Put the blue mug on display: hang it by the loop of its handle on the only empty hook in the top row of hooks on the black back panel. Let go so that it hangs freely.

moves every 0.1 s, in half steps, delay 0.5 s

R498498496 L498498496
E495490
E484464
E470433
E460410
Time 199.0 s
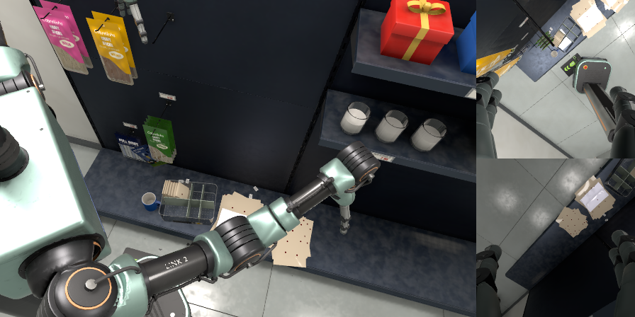C557 R574708345500600500449500586126t500425646i512574647m488574647e509676306 L430662470500600500551500414126t500575645i512426647m488426647e359598434

E459407
E467425
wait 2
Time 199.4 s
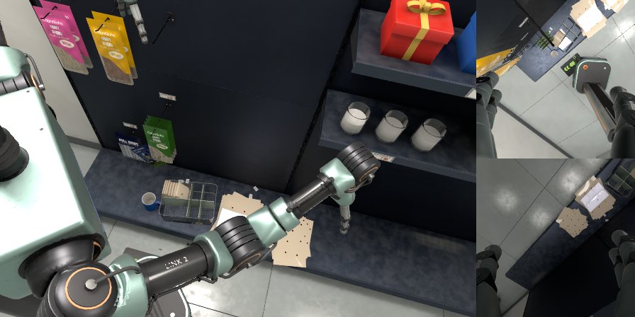C557 R574708345500600500449500586126t500425646i512574647m488574647e509676306 L431662470500600500551500414126t500575645i512426647m488426647e359598434

hold
hold
hold
hold
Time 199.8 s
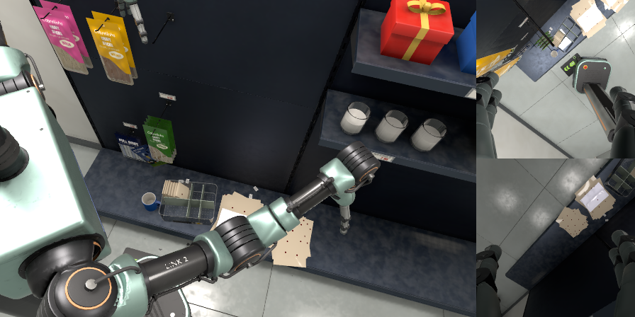C557 R574708345500600500449500586126t500425646i512574647m488574647e509676306 L431662470500600500551500414126t500575645i512426647m488426647e359598434

hold
L496500488498498502500
L493502481494494503500
L490506471491490505500
L489508463489486508500
L485512452486482512500
L483514442482478515500
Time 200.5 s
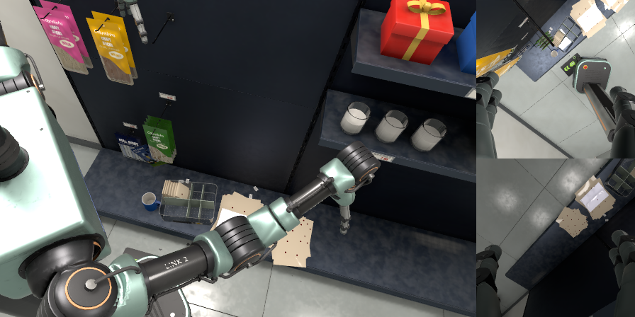C557 R574708345500600500449500586126t500425646i512574647m488574647e509676306 L430662470500600500551500414126t500575645i512426647m488426647e359597434

L482516434478476515500
L482516430478474515500
L481516428478474515500
L481516428476474518500
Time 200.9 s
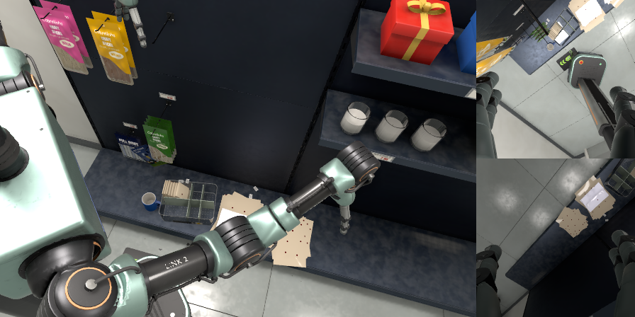C557 R573708345500600500449500586126t500425646i512574647m488574647e509676306 L429664464495600492559497419126t500575645i512426647m488426647e359598435

L484516430476476518500
L486518429477476520500
L488518431477476520500
L488518433477476520500
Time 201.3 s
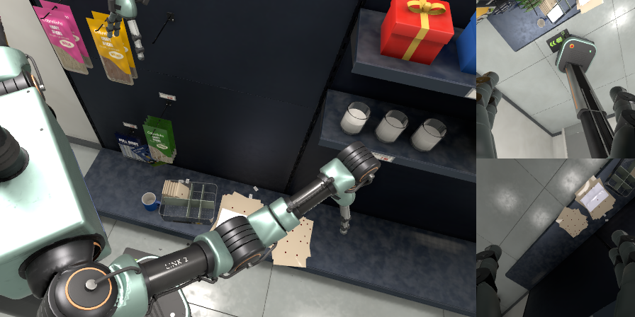C557 R574708345500600500449500586126t500425646i512574647m488574647e509676306 L425668450487596476573493432126t500575645i512426647m488426647e358602436

L488516435477476520500
L491516437477478520500
L491514439477480520500
L491512441477478520500
